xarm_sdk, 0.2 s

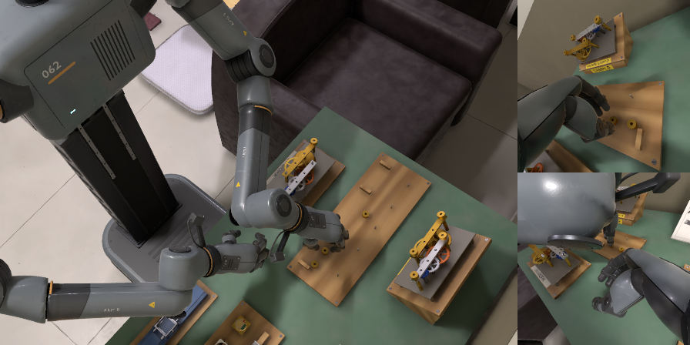R 440 19 63, -39 55 -74, 90 41 -16, 30, tips 17 23 123, 26 70 125, 6 70 125, -15 71 121. L 583 120 49, 2 3 -100, -73 -68 -4, 22, tips 17 -28 123, 25 -66 124, 6 -66 125, -13 -41 67. Base. Camera 793 -230 1158, -35 32 -88, 75 66 -7
right.set_servo_cartesian([440.2, 19.5, 63.1, -167.5, -40.9, 106.5])
right.set_gripper_position(266)
right.move_thumb(17.1, 23.5, 123.5)
right.move_index(25.6, 69.8, 124.7)
right.move_middle(5.6, 70.1, 124.5)
right.move_ring(-14.7, 70.6, 121.2)
left.set_servo_cartesian([583.5, 120.1, 48.6, -177.8, 0.6, -46.8])
left.set_gripper_position(191)
left.move_thumb(17.1, -27.9, 123.5)
left.move_index(25.2, -65.8, 124.3)
left.move_middle(5.6, -66.1, 124.7)
left.move_ring(-13.1, -40.5, 66.9)
base.move(0.0, 0.0, 0.0)

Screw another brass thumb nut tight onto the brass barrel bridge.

right.set_servo_cartesian([440.1, 19.6, 63.1, -167.5, -41.0, 106.7])
right.set_gripper_position(267)
right.move_thumb(17.1, 23.2, 123.5)
right.move_index(25.5, 69.3, 124.9)
right.move_middle(5.6, 69.6, 124.6)
right.move_ring(-15.0, 70.1, 121.2)
left.set_servo_cartesian([586.0, 118.4, 46.4, -177.9, 0.6, -46.6])
left.set_gripper_position(192)
left.move_thumb(17.1, -27.7, 123.5)
left.move_index(25.2, -66.0, 124.3)
left.move_middle(5.6, -65.7, 124.8)
left.move_ring(-13.1, -40.4, 67.4)
